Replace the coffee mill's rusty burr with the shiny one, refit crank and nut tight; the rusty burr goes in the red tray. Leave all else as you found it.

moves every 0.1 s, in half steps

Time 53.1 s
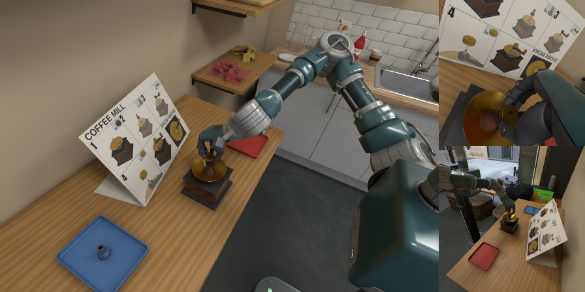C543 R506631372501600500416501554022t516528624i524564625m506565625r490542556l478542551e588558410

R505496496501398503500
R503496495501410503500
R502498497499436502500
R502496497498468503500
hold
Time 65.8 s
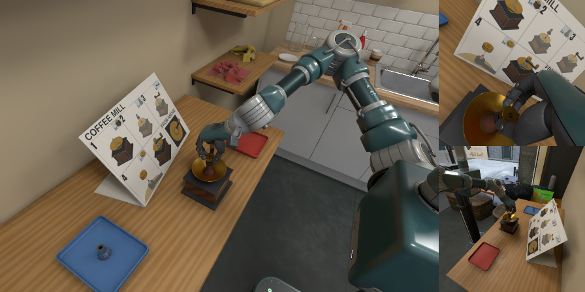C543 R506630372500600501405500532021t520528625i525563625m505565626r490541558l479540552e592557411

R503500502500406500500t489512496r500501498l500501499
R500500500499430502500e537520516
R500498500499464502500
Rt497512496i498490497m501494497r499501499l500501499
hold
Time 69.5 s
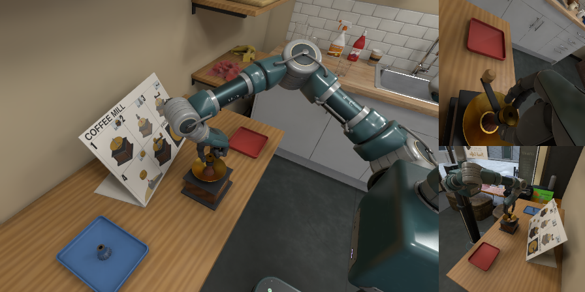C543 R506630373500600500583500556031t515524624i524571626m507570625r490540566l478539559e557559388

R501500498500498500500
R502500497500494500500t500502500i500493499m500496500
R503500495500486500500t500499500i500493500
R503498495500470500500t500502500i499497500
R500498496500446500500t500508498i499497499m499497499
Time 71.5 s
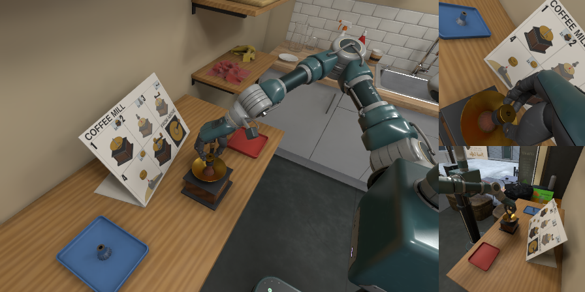C543 R506630373499600501400499495020t509529624i524566626m506563625r490542557l478541551e600561415

R502498492t503511497i498488496m500495498r499501499l500501500
hold
Rt505511497m500496498
hold
R502496492
hold
Rt506512497
hold
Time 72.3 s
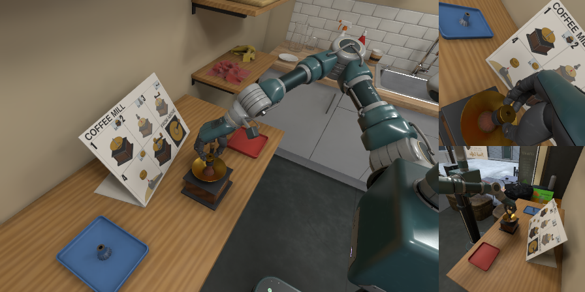C543 R506630373500600501400500492020t510529624i524565626m506563624r489543556l478542551e600561415

hold
R501500494498502499500t503506499i499494499m500498500
R501502494498506499500t500501500i500501500m500500501
R501504494498512499500t500499500m500501500
R501504494498520499500t500499500i500502500m500502500
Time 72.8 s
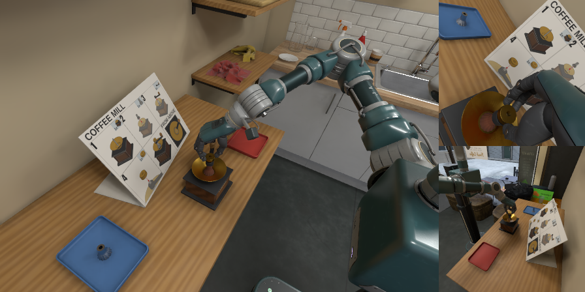C543 R506630372499600501400499496023t509527624i524566626m506565625r489543556l478542551e600561415

R500504496498542499500t501498500i500502500m500502500
R500504496498566499500t501498500i500503500m500502500e464478482
R499502497498590499500t501496500i500503500m500503500
R498500499498602499500t500498500m500503499
R498498499498608499500e412468449
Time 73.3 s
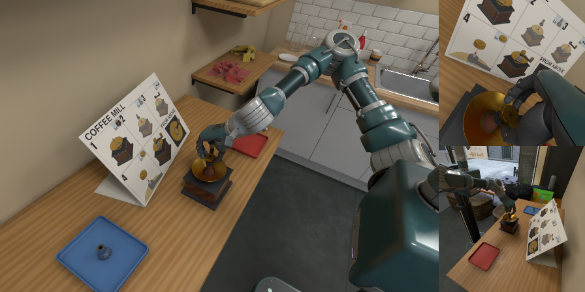C543 R506630372500600500414500551031t510523624i524570626m506569625r489543556l478542551e590556410

R498500499501610498500t502500500i500501499m500501500r500499502l500500502
R501498498501612498500t504500500r500498506l501498505
R501500498500610500500r500499504l501497505
R503500499498610499500t503500500i499500500l501498505e424502447
R504500498499610497500r501498503l500500503
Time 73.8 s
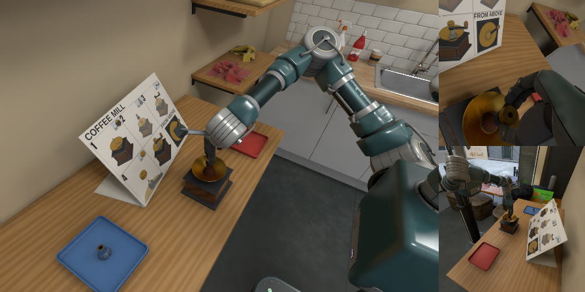C543 R506630373499600500501500600032t514523624i524571625m506570625r490541561l478539557e569552396

R502500497499610497500r501498504l500500502
R502500497498610499500t501500500l500500502
R502500497500608500500r500500502
R502500497500600500500r499501502l501500501e468524479
R500500496500566500500
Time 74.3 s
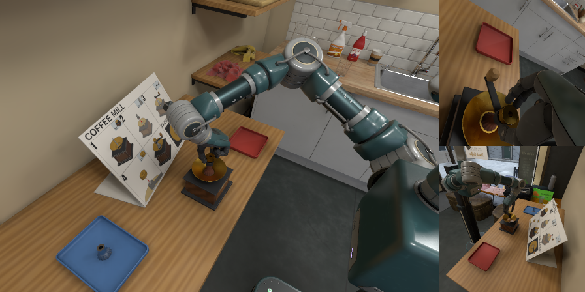C543 R506631372500600500580500561032t515523624i523571625m506570625r490540565l479539559e557558389

R502498497500528500500
hold
hold
hold
R499500497500498500500t500504500i500495500m500496500
R499500497500496500500
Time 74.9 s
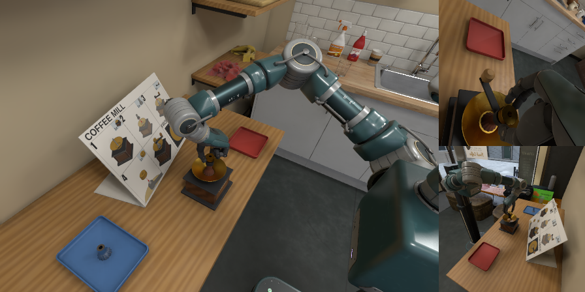C543 R506630372500600500583500556030t515524624i523570625m506569625r490540566l479539559e557558388

R501498498500490500500i500495500m500496500
R501498498500480500500t500498500i500495500m500496500
R501498498500458500500t501502500i500499500m500499500
R501498498502436501500t501508498i500498499m500498499r500500498l500500499
R499498497502414501500t502515496i499496498m500496498r500500497l500500497
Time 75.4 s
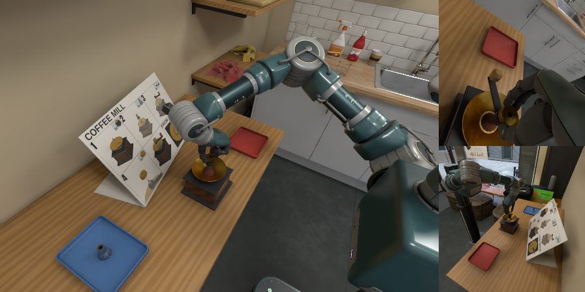C543 R506630373500600500564500577025t515525624i524565625m506566625r490540566l479539559e559556389

R499498497502400501500t501515496i499495498m500495498
R501498498502392501500i499494499m500494498r500500497e548478532
R501498498502392501500r500500497l501501498
R501498498502392501500l501501498
R499498497500392500500r500500497l501501498
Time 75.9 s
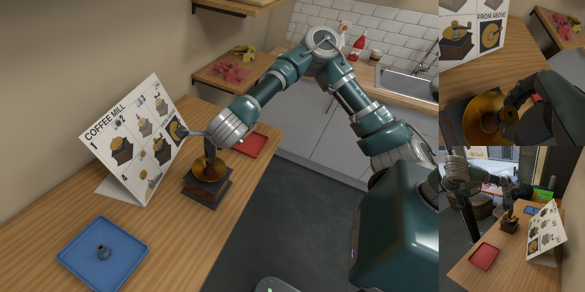C543 R506630372500600500478500598023t515527624i523565625m506565625r490540561l479540555e571552398

R500498496500392500500t502513497l500500498e582508554
R502498497502392501500r500501497l500500498
R502498497502392501500
R502498497502394501500i499494498r500501498l500501498
R501498498500400500500
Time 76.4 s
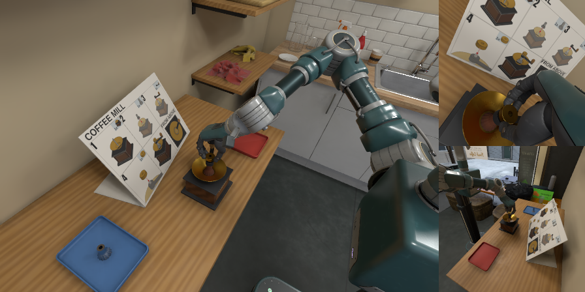C543 R506630372500600501408500540023t515528624i523565626m506566625r490541558l478541553e592557411

R501498498499408502500e558530527
R499498497499432502500t501512497r500501499l500501499
R499496497499464502500
hold
Rr500502499
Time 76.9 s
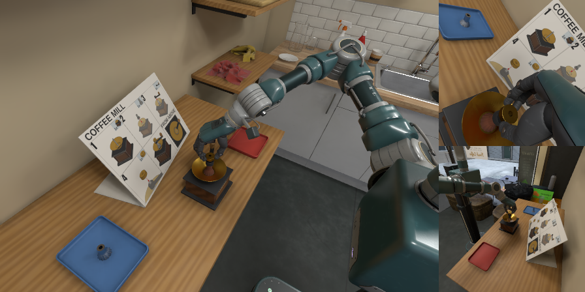C543 R506630372500600501400500492023t515528624i523565625m506566625r490542556l478542551e600561415

hold
hold
R501488498
R501478498
R504464500500502500500
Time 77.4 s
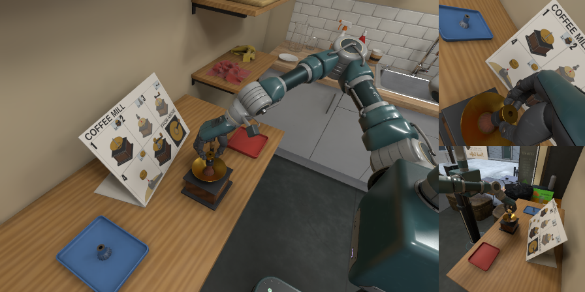C543 R506628372500600500400500492023t515528624i523565625m506566625r490543556l478542551e601561415

R511460509500504500500
R529470533500510500500
R548488560500514500500e571514513
R563502580500518500500e591526515
R566508586500520500500
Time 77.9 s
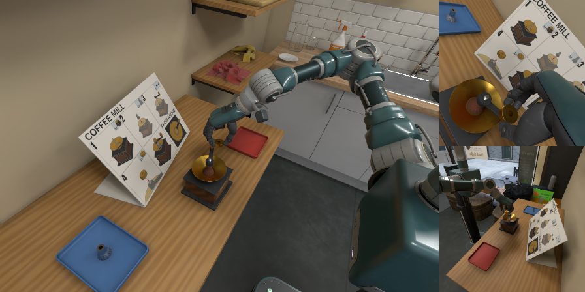C543 R512622381500600500400500500022t515528624i523565625m506566625r490543556l478542551e614562417

R563528580501520498500
R553552568501520498500
R538580547501520498500e539558509
R522598526500518500500e520556509
R510608510500514500500e499552509
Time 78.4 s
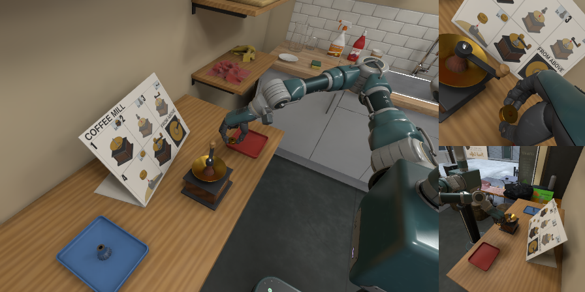C543 R525637399500600500402500519022t515528624i523565625m506566625r490543556l478542551e628576420

R503610502501512498500e483544509
R501604498503512499500e477536508
R499594497502510501500e474530506
R501572498
R502552497500504500500t500512497m500493497
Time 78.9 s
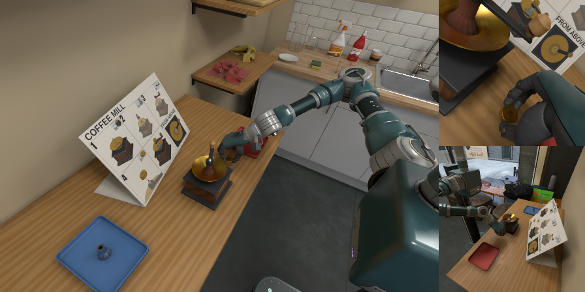C543 R526662400500600500404500527022t515528624i523565625m506566625r490543556l478542551e623584421

R502540497
R500530496
R499516497
hold
hold
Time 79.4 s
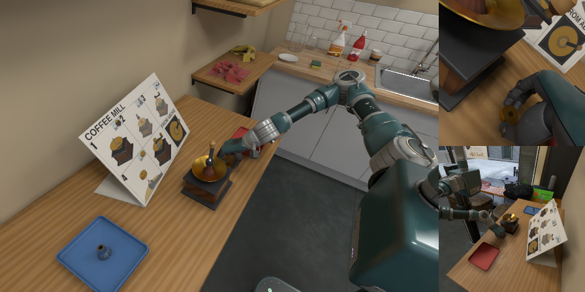C543 R526669400500600500404500528022t514527624i523565625m506565625r490543556l478542551e620587422

Rt500509498i500496499m500496499
R501498498t500503500i500498500m500498500
Rt500499500i500501500m500501500
R501494498t500499500i499502500m500501500
R502480497t500499500i500502500m500502500
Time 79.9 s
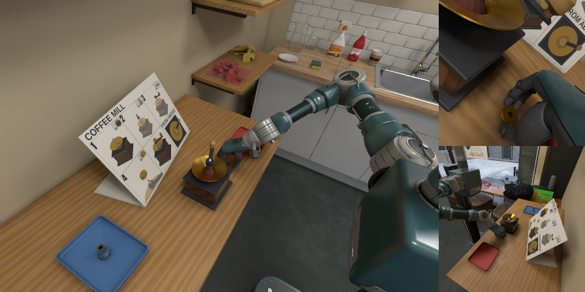C543 R526669400500600500404500528025t514526624i524565625m506566625r490543556l478542551e621587422

R500460496t500498500i500503500m500502500
R500438496t500494500i500506500m500506500r500499501l500499501
R500420496500498500500t501495500i500506500m500506500r500499502l501498504
R500402496i500505500r500498506l500499503e528468495
R499392497500496500500r500499504l501498505e525466493
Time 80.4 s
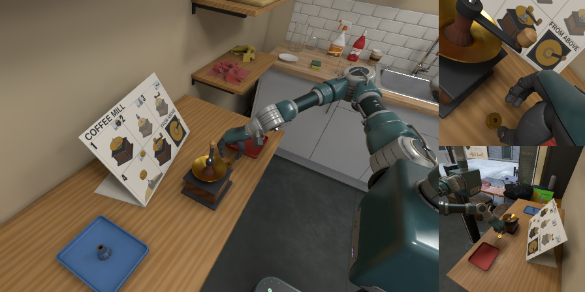C543 R526652400500600500404500527037t515520624i523573625m506573625r490542558l478541554e625582421

R499386497500496500500m500501500r500498506l500500503e525468493
R500386493500496500500t500499500r500499505l500500503e516470493
R490390481500496500500l500500502e499466495
R477400464500496500500e475460495
R458424441500494500500r500500501e447454495
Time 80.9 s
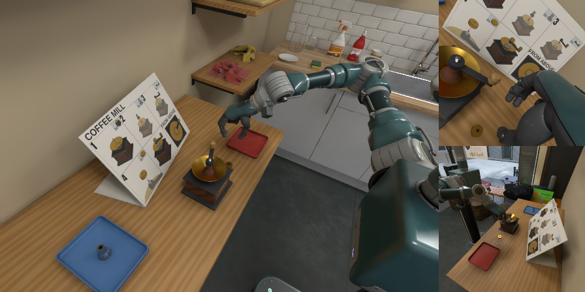C543 R524625397500600500403500524039t515520624i523574625m506574625r490540565l478540558e626573419

R444450421500494500500l501500501e423452493
R435476412500494500500e407454488
R434494409500494500500e403462484
R445516420500494500500l500499501e413476482
R457534438
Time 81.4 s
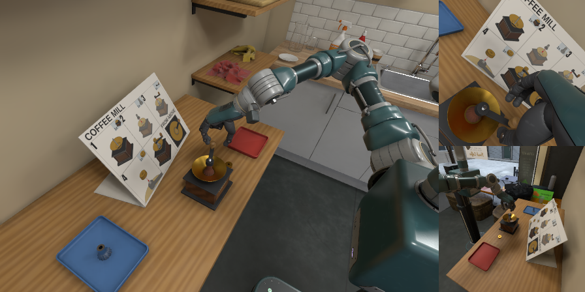C543 R510619378500600500402500519039t515520624i523574625m506574625r490540566l479540559e604562416

R476542465500498500500
R493540484
R500524496
R502510497
hold
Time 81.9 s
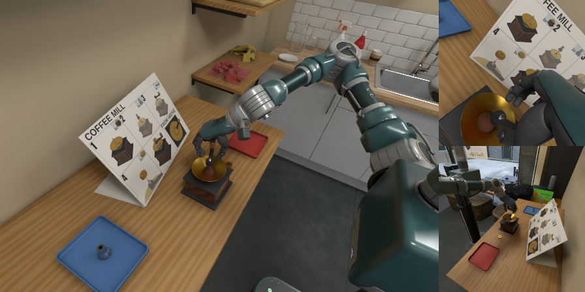C543 R506627372500600500402500518039t515520624i523574625m506574625r490540566l479539560e598563415

hold
hold
R501510498t500502500i500497500m500497500
R502522497t500505500i500495500m500495500
R502532497
R501532498t500504500i500495500m500495500
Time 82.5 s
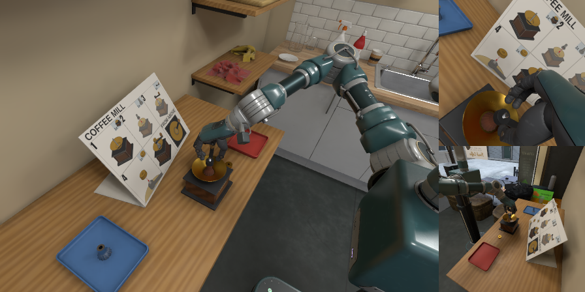C543 R506630372500600500402500518033t515522624i523570625m506571625r490540566l479539560e597565416

R501524498t500503500i500495500m500495500
R502516497t500503500i500495500m500495500
R500508496t500504500i500495500m500495500
Rt500504500i500495500m500495500
Rt500504500i500495500m500501500
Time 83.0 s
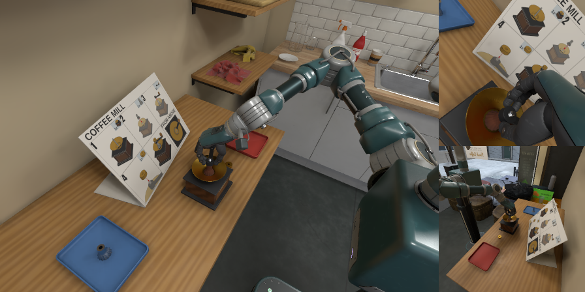C543 R506635372500600500402500518021t515527624i524563626m506564626r490540566l479539560e596567416

Rt500504499i500498499m500498499
Rt501513496i499495497m500494497r500500498l500501498
Rt502519494i498491497m499490496r500500497l501500497
Rt502514496i499493498m500492497
R501490498t502514496i499492498m500492497r500500497l501501497
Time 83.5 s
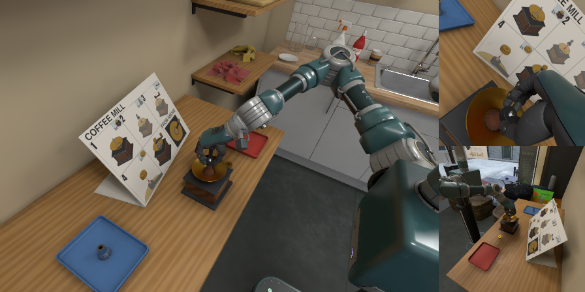C543 R506635372500600500402500518018t515530624i524562625m506563625r490540564l479539557e596567416

R501478498r500500497l501500497
R502462497
R502450497r500500497l500500498
R500456507t502515496m499492497l500500498
R498474531r499501497e523494504
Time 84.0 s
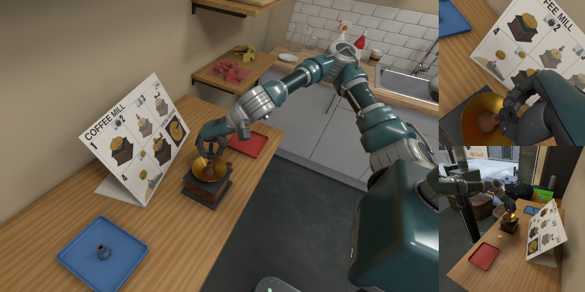C543 R506627373500600500402500518018t515529624i524562625m506563625r491540559l479540553e598564416

R497500561l500501498e535508511
R498518584t502518494i498491497m500491496e538524515
R499530598t502520494i498490497m500490496r500501499e538530515
R497534602t502521493i498489497l500501499
R497546593502500501500r500501499
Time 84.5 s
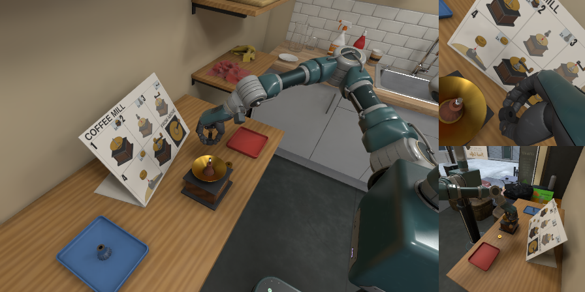C543 R505631394501600500402501518017t515530624i524562625m506563625r490541557l479541551e606569418

R498562580i498489496r500501499
R500582560
R501596535
R499598513
R499594502e480532502
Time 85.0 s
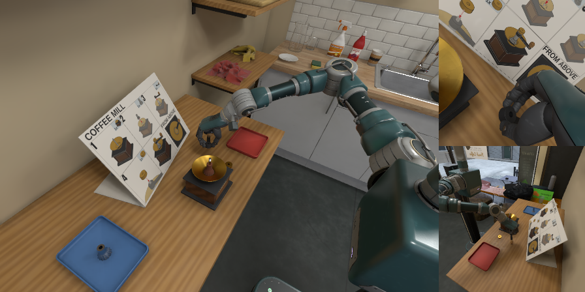C543 R504652407500600500402500518017t515530624i524562625m506563625r490542556l478541551e606579420

R501578498
R502560497
R502544497
R502534497
R502522497
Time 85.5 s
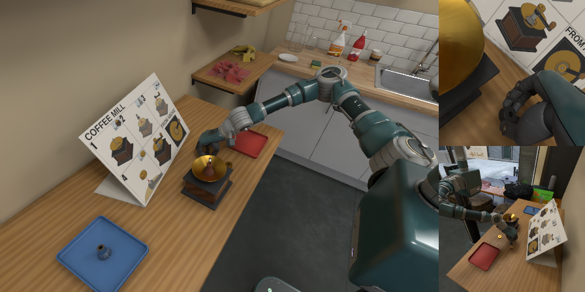C543 R504667407500600500402500518017t515530624i524562625m506562625r490542556l478541551e603585421

hold
hold
hold
R499500497
Rt503516495i498492497m500492497r500501500
R501498498t501505499i499497499m500497499
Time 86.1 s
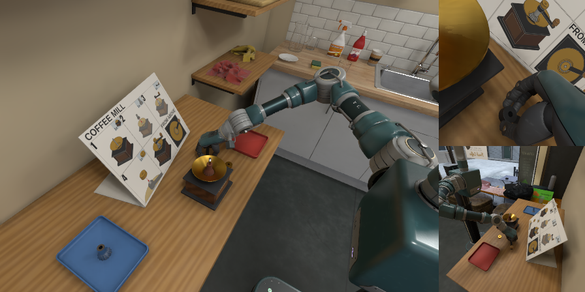C543 R504669407500600500402500518017t515529624i524562625m506562625r490542556l478541551e602585420

Rt500499500i500501500m500501500r500499500
R502496497i500501500r500499500
R500492496t500499500i500502500m500502500
R500478496t500498500i500502500m500503500
R501460498t500495500i500507500m500507500r500500501l500499501
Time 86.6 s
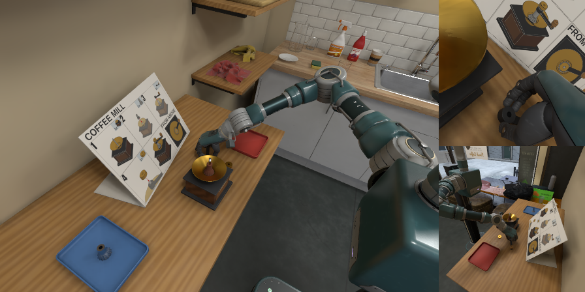C543 R504668407500600500402500518022t515527624i524564625m506564625r490542556l478541551e603585421

R501436498495502501500t500494500i500507500m500507500r500498503l501498503
R501418498488506505500t500496500i500506500r500499506l500498505
R501400494480510507500r500499504e537468500
R505392484474514508500r500500503e539472500
R505400459471516511500r500500502l501500502e533476498
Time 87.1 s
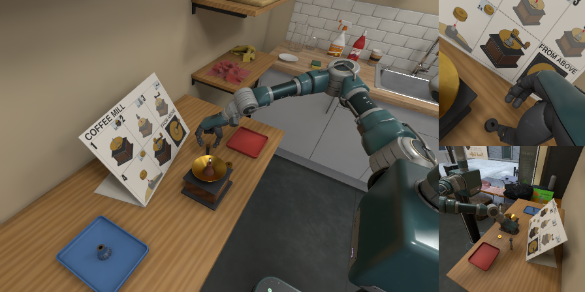C543 R504646406495599488403498524035t515521624i524572625m506572625r491540562l478539556e610578421

R506418430468518512500
R505440406465518512500r500500502
R507458396465518512500r500500502l500500502
R508468398468516512500
R508472406472514509500r499500502l500500502
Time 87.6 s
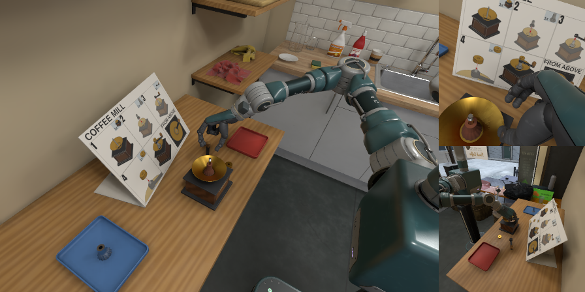C543 R505631384482591463408498540035t515521624i524572625m506572625r491540565l479539558e615576421

R505478427478512506500
R503484446484508504500
R503492471
R503498488496502502500
hold
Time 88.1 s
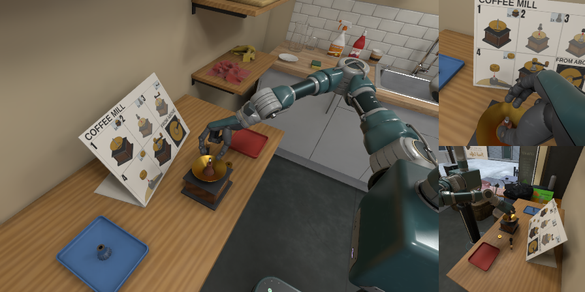C543 R506627373476585453411500546035t515521624i524572625m506572625r490540566l479539560e615577421

R499500497500500500500
R499498497
hold
hold
R502512497t500505500i500495500m500495500
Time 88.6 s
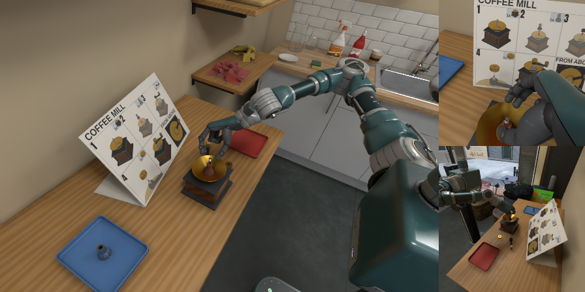C543 R506627373476585453411500546035t515521624i524572625m506572625r490540566l479539560e614577421

R500528496
R500542496t500505500i500495500e495510501
R499546497t500504500i500495500m500495500
R500540496t500504500i500495500
R502534497t500504500i500495500m500495500
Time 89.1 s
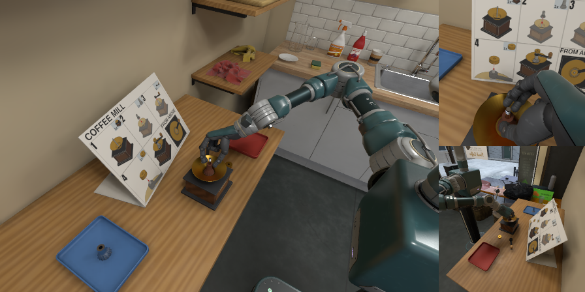C543 R506637373476585453411500546021t515528624i524564625m506564625r490540566l479539560e613580421

R502522497t500504500i500495500m500495500
R501514498t500504500i500495500m500495500
Rt500504500i500495500m500495500
Rt500501500i499499500m500499500
Rt501507498i499497499m500498499r500500499l500500499
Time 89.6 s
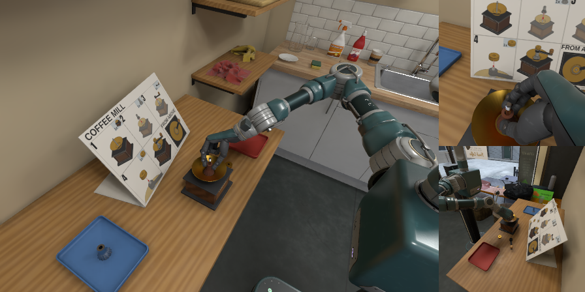C543 R506640373476585453411500546014t515530625i524559626m506559626r490540566l479539560e613582421

Rt501513496i499495498m500496498r500500497l500500497
Rt501515495i499493497m500495497l501500497
Rt501512497i499494498r500500497
Rt501510497m500495498r500500497l501501497
hold
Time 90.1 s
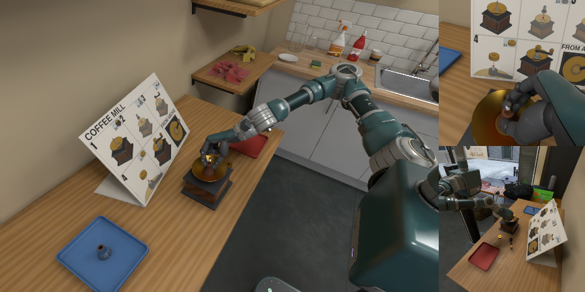C543 R506640373476585453411500546012t515533624i524559626m507559625r490540561l479540555e612582421

Rr500500497
R500488496r500501497l500500498
R500470496
R500448496m499495498r500501497l500501498
R502432497
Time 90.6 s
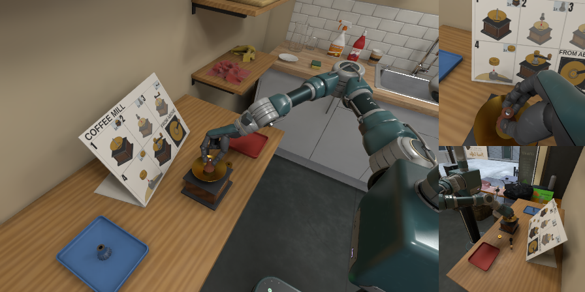C543 R506633373476585453411500546012t515532624i524559626m506559625r490541558l478541552e613580421

R502424497e512468495
R500422496r500501499l500501499e510466494
R509436508500506500500
R524462530501514498500t502513497i499493498m500494498r500502499
R544488555502526497500t502514496i498492497m500494497
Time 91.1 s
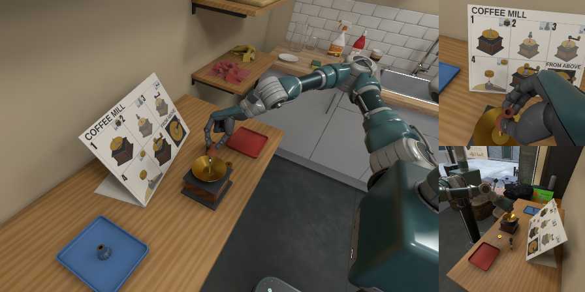C543 R509619377473585455414500551011t515533624i524559626m506559625r490542556l478542551e618574420

R558504575502534497500i498491497
R567512585502540497500m500493497
R569516588503542495500t502514495
R567516589503542495500
R567516589501542494500
